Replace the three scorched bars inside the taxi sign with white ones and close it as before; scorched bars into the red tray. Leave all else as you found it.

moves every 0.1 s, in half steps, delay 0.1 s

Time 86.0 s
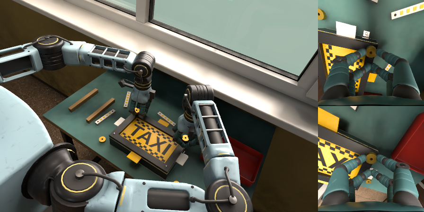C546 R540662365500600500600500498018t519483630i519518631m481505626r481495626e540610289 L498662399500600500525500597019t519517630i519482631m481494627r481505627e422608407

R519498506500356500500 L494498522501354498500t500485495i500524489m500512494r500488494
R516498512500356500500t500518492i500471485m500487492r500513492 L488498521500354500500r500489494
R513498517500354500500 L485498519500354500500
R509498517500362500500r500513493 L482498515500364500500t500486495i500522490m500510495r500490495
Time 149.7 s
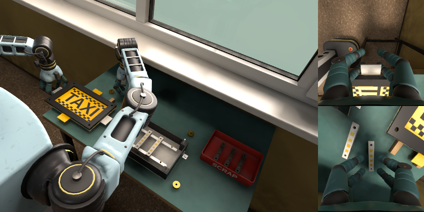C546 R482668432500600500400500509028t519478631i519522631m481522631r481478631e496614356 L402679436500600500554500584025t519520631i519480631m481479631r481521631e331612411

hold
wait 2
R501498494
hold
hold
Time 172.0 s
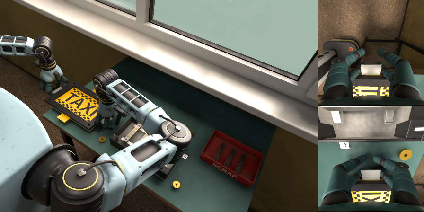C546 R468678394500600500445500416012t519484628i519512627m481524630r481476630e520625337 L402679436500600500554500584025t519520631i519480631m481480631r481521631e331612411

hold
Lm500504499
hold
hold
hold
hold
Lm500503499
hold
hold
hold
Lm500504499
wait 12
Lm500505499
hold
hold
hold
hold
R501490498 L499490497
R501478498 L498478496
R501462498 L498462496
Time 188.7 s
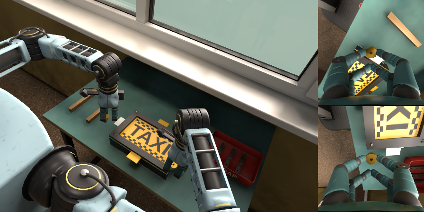C546 R529656336500600500551500586018t518484630i519518631m481505626r481495626e533606260 L473656383499600500485500599018t519517628i519483629m481495625r481504625e406609418

R483514525500426500500t500518493i500471486m500487493r500514492e514508528 L528514463499440497500
R490522513502460501500t500517494i500472487r500513493e506504513 L513522482499470497500
R495518504502484501500t500516494i500473488m500489494r500512494e501504503 L502520492
R497508501t500515494i500474488m500490495r500511494
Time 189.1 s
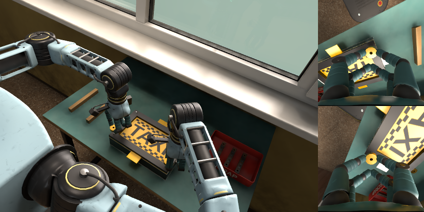C546 R526658341500600500503500600018t518483630i519518631m481505626r481494626e536608266 L479658375500600500445500583018t519517628i519483629m481495625r481504625e413610414

Rt500514495i500476490m500492496r500509496
Rt500513495i500478491m500493497r500508496
Rt500512496i500479492m500494498r500507497
Rt500511496i500481492m500496498r500505497 L497500501
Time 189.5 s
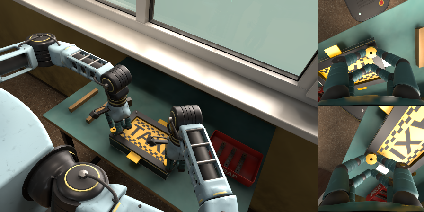C546 R526659342500600501501499600019t518483630i519518631m481506627r481494627e535608266 L479659374500600500444500583018t519517628i519483629m481495625r481504625e413611414

R496502500i500481493m500496498r500504498 L497504501
R494508499498500499500t500510496i500482493m500497498r500503498 L497508501
R494510499t500510497i500483494 L497510501502500501500
R497510498 L497510501
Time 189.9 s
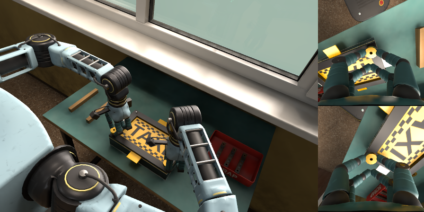C546 R526660342500600500501500600019t518483630i519519631m481506627r481493627e535609266 L479660375500600500444500583018t519517628i519483629m481495625r481504625e413611414

R498508499t500511496i500480492m500495498r500506498 L497510501i500547459r500467470
R498508499501502498500t500512496 L496508500
R498504499501510498500 L497506498500508500500
R496502495500524500500t500511496i499481492 L499502497500524500500
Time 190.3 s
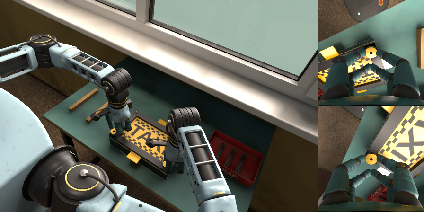C546 R526662342500600500502500600019t518483631i519519631m481506627r481494627e535609266 L479662375500600500444500583017t519517628i519483629m481495625r481504625e413612413

R494500490500564500500t500510496i499482493m500497498r500503498 L500500491500562500500
R491500483500604500500t500509497i499484494m500498499r500502499 L502498485500602500500
R488498481500632500500i499484494 L500498479500630500500
R482498483500642500500i499483493m500497499r500503498 L497498477500640500500
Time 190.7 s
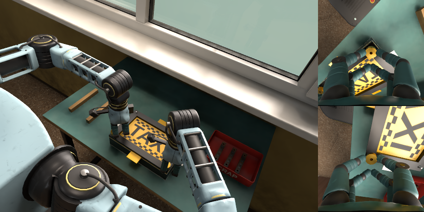C546 R526662340500600500543500590019t518483630i519519631m481507627r481494627e535609264 L480663373500600500482500598018t519517628i519483629m481495625r481504625e414611413

R480500486500644500500t501510497i499481493m500496498r500504498 L491498479500642500500
R478500490500644500500i499481493 L489498480500642500500
R475500495501646498500i499481493 L484498484500644500500
R475500500501646498500 L480498486500644500500
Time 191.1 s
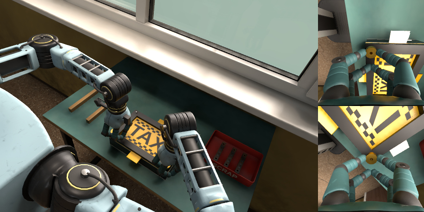C546 R523662338500600500597500525019t519483631i519519631m481507627r481494627e534608262 L479663369500600500563500577018t519517628i519483629m481495625r481504625e415610412

R476500505500646500500 L478498490500644500500
R478500510500644500500t500509497i499482494m500497499r500503499 L478498494500642500500
R480500514500646500500 L478498499500642500500
R484500516500646500500i499483494m500498499e509504524 L477498503500642500500e494498506
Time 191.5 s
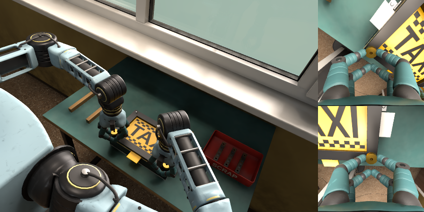C546 R519662339501600500581500441019t519483631i519519631m481507627r481494627e535609264 L476663368500600500600500501018t519517628i519483629m481495625r481504625e414610413

R487500518500646500500e511502525 L479498509500644500500
R493500521500644500500t500508497i499484494m500499499r500501499 L481498512500644500500
R497500521501644498500t500507498m500499500 L485498514498642499500
R503500520501646498500i499485495 L487498518500642500500
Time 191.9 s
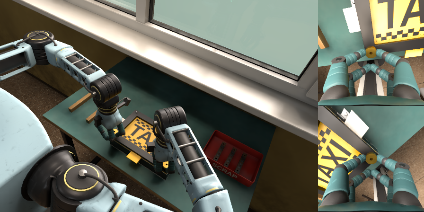C546 R517662342500600499505499400020t519483631i519519631m481507627r481493627e536609268 L472663369500600500566501424018t519517628i519483629m481495625r481504625e412609415

R506500517501646498500t500509497i499482493m500497499r500503499 L492498518500642500500
R512500516503646499500t500510497i499482493m500496498r500504498 L498498520500644500500
R514500512501646498500i499483493 L503498520500644500500
R516500509500646500500t500509497i499484494m500497499r500503499 L505498519498644499500
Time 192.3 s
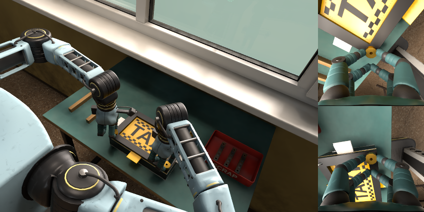C546 R519663345500600500426500433019t519483631i519518631m481507627r481494627e537611271 L471663373500600500485500401018t519517628i519483629m481495625r481504625e409609416

R519500504500646500500 L509498517498642499500
R519500499501646498500 L514498512500642500500
R519500495501646498500i499485494m500499499r500502499 L516498509500642500500
R518500489501644498500t500509497i499486495r500501499 L518498505500644500500
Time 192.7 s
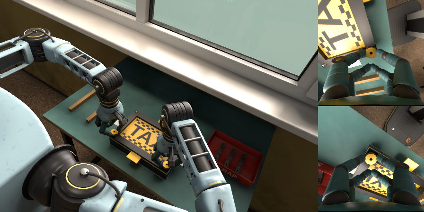C546 R522663346500600499401500515019t519482631i519518631m481507627r481493627e537611272 L473663376500600500415500447018t519517628i519483629m481495625r481504625e408608417

R515500486501644498500t500508497 L518498501500644500500
R512500484501636498500t500509497 L518498496500636500500
R505500487501596498500t500511496i499482493m500496498r500504498 L512498495500594500500
R500498491500550500500t500513496i499478491m500493497r500508497 L504498498500548500500
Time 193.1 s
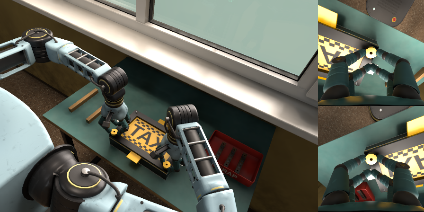C546 R526663344500600500446501584019t519483631i519519631m481507627r481493627e537611269 L477663377500600500404500528018t519517628i519483629m481495625r481504625e410608416

Rt500513495i499477490m500491496r500509496
hold
Rt500512496i499478491m500493497r500506497 L497498498
Rt500508497i500484494m500496498r500504498 Lt499475488i501540472m500527480r500473480
R497498501501498498500t500503499i500494498m500499499r500501499 L497498498500498500500t500491497i500516494m500510495r500490495
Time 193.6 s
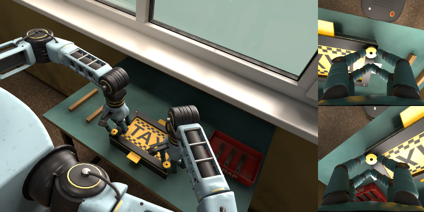C546 R526663343500600500458500591019t519483631i519519631m481506627r481494627e536610268 L477663376500600500408500540018t519517628i519483629m481495625r481504625e411608415

R497496501501494498500t500499500i500501500m500501500r500499500 L497496501500496500500t500501500i500499500m500499500r500501500
R498496503500488500500t500497500i500503500m500503500r500497500 L497494501500490500500t501503500i500497500m500497500r500503500
R497494505500478500500t500495500i500505500m500505500r500495500e505494507 L495494501500478500500t500503500i500496500m500497500r500504500
R492496509500440500500t500492500i500508500m500512503r500487503 L487496502500440500500t500502500m500498500
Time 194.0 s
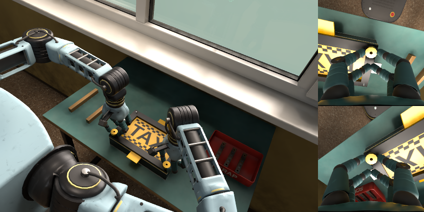C546 R526662344500600500455500589023t518481631i519521631m481508627r481493627e536610268 L477663376500600500407500538023t519520629i519480629m481492626r481506626e411608415

R486496513500398500500t500495500i500504500m500513503r500486503 L481498501500398500500i500499500
R480498514500368500500m500512503r500488503 L478498499500368500500t500501501i500499501m500490503r500510503
R478498510500356500500m500508502r500492502 L477498496500358500500t500502501i500498501m500488504r500513504
R476498505500354500500 L477498492500354500500t500503501i500497501m500488504r500513504
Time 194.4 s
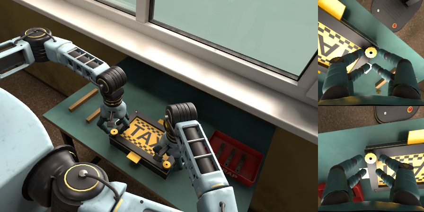C546 R524662346500600500417500556035t518474631i519526631m481520630r481479630e537610271 L475662377500600500401500487027t519522629i519478629m481489626r481511626e409608416

R474498501500354500500 L478500485500354500500t500503501i500497501m500491503r500509503
R475498495500356500500 L483500481500354500500
R477500492500354500500m500501500r500499500 L487500479500356500500r500503501
R480500486498354499500 L492498477500354500500
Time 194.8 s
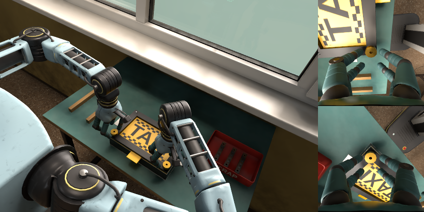C546 R520662346500600500404500471035t518475631i519526631m481525631r481475631e538611272 L472662375500600500447500415033t519525631i519475631m481477630r481523630e408608417

R482500483498354499500 L497498477500354500500m500499500
R486498480498354499500 L502498476500354500500m500499500r500501500
R490498478499356502500 L506500478501356498500
R495498476499356502500 L511500481501356498500
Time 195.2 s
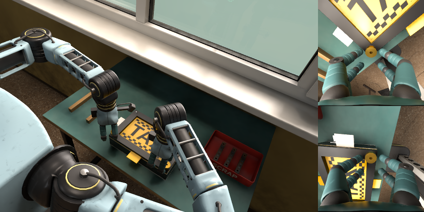C546 R517662344501600500463500407035t518475631i519526631m481525631r481475631e537611270 L471662371500600500532500405034t519525631i519475631m481475631r481525631e410608416

R500498475499354502500 L513500485500354500500
R506498478500354500500 L518498489500354500500
R509498480500354500500 L520498493500354500500
R514498483500354500500 L520500497500354500500
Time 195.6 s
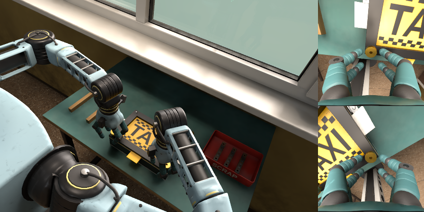C546 R518662340500600500548500412035t518475631i519526631m481525631r481475631e535609266 L474662368500600500594500465034t519525631i519475631m481475631r481525631e413608414

R519498488500354500500 L520500502500354500500
R520500493500354500500 L518500508501356498500
R522500498498354499500 L515498513501356498500
R520498502498354499500 L512498519501356498500
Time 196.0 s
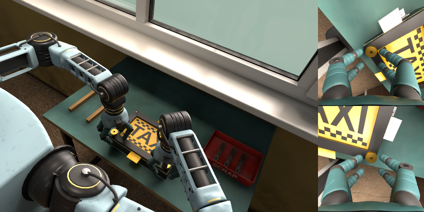C546 R521662337500600500598500482035t518475631i519526631m481525631r481475631e534608262 L478662368500600500586500550034t519525631i519475631m481475631r481525631e415609412

R519498506500354500500 L510498519500354500500
R516500512500354500500 L504500521500354500500
R514502515500354500500 L499502522500354500500
R510502519498356499500e510504522 L494504522500354500500e494504506
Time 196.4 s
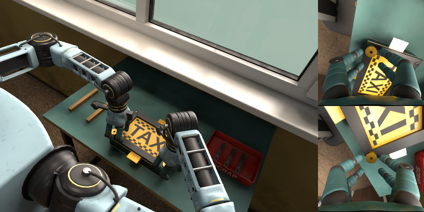C546 R525662338500600500576500565035t518475631i519526631m481525631r481475631e534608262 L480662371500600500516500599034t519525631i519475631m481475631r481525631e415609412

R504502521498362499500 L490502522500364500500e485512510
R501500514498404499500 L490502513500404500500
R499500506500450500500
L497498501
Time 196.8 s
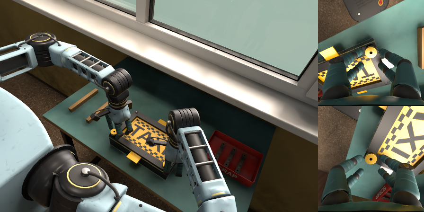C546 R526663342500600500506500600035t518475631i519526631m481525631r481475631e536609266 L479663375500600500440500580034t519525631i519475631m481475631r481525631e413610414

hold
L498498499501500498500
hold
hold
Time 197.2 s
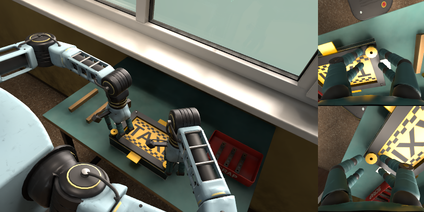C546 R526663342500600500499500600035t518475631i519526631m481525631r481475631e536610266 L479663375500600500435500576034t519525631i519475631m481475631r481525631e413611414

R498498499500502500500t500504500i500495500m500496500r500504500 L497500501500502500500t500496500i500505500m500504500r500496500
R498498499500506500500 L498500499500504500500
R498498499500510500500t500504500i500495500m500496500r500504500 L498500499500510500500t500496500m500504500r500496500
R498498496500522500500t500504500i500495500m500496500r500504500 L499498495500522500500t500496500i500505500m500504500r500496500
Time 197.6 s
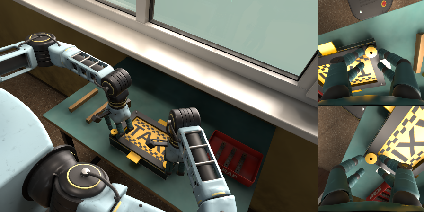C546 R526662342500600500500500600029t518477631i519523631m481523631r481477631e535609266 L479663375500600500435500576028t519522631i519478631m481477631r481523631e413611414

R494498490500560500500t500504500i500495500m500496500r500504500 L501498489500562500500t500496500m500504500r500496500
R491500483500602500500t500504500i500496500m500496500r500504500 L504498484500602500500t499496500m500504500r500496500
R489500480500632500500t500513495i500479491m500480492r500520492 L503498479500632500500t499493498i500512496m500510497r500490497
R484500479500642500500t500527486i500460475m500462476r500538476 L499500477500642500500t500479490i500533482m500530484r500469484
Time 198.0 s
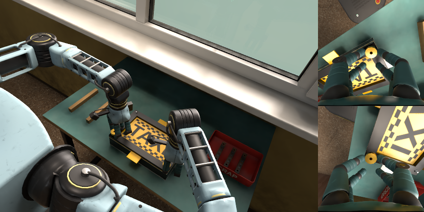C546 R526662340500600500532500595022t518481631i519520631m481518631r481481631e535609265 L480663374500600500463500593023t519519631i519480631m481482631r481519631e414610413

R479498484501646498500t500532480i500453463m500459467r500541467 L495500476500644500500t500468480i500546465m500542468r500458468
R476498489501646498500t500527484i500458470m500474480r500526480 L490498478500646500500t500471484i500542471m500530478r500470478
R476498493500646500500t500524487i500461474m500477484r500523484 L484498479500646500500t500475487i500538475m500523484r500478484
R476496498500646500500t500522489i500462476m500479486r500521486 L480498482500646500500t500477489i500537478m500521487r500480487
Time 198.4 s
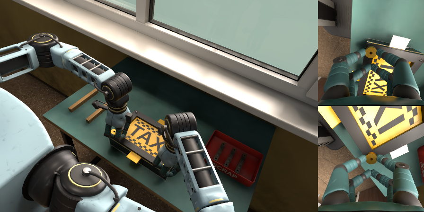C546 R523663338501600500593499537018t518484629i519518631m481505625r481495625e534608262 L480663370500600500547500588018t519517630i519483631m481495625r481505625e416610412

R476496502500646500500i500463477 L477498487500644500500t500478490i500535479m500519488r500481488
R475496507500646500500 L475496491500644500500
R478498510500646500500 L474496497500646500500t500479490i500534480m500518488r500482488
R480498514501646498500e510502522 L474498501500646500500i500533481m500518489r500483489e493498508
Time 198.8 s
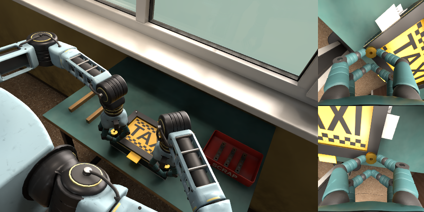C546 R519663338500600500587499451018t518483629i519518631m481505625r481495625e534609263 L476663368500600500598500520018t519517630i519483631m481495626r481505626e415609413

R485496519501646498500e512500528 L475498507500646500500t500480491m500517490r500483490e483500513
R490496522501646498500 L478498510500644500500
R494496522503646499500i500462476 L482496515500646500500
R499496522503646499500 L485496519500646500500i500532482r500484490
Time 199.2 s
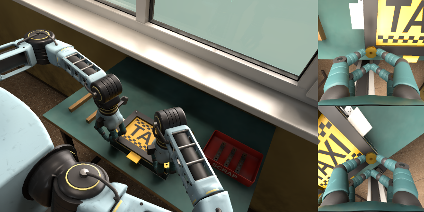C546 R517663341500600499517499401018t518483629i519518631m481505625r481495625e536609268 L473663369500600500577500436018t519517630i519482631m481495626r481505626e412609415

R504496521501646498500 L491498520500646500500t499481491m500516490
R508496518500646500500 L494498522498646499500
R513496514501646498500 L500498521498646499500m500516491
R515496511501646498500 L504496521500646500500
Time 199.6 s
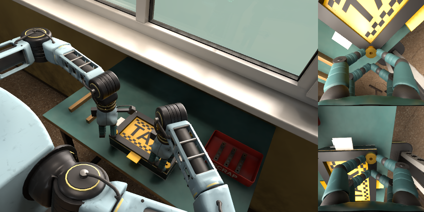C546 R518663345500600500435500424018t518483629i519517630m481505625r481495625e537611271 L471663372500600500500500400019t518518630i519483631m481495626r481505626e409608417

R518496505501646498500 L508496518500644500500t501480491i500533481m500517489r500483489
R520496502501646498500t501525488i499462475m500477484r500523484 L513496514500644500500
R520496497501646498500 L516498512500646500500
R518496492501646498500 L519498506499646497500
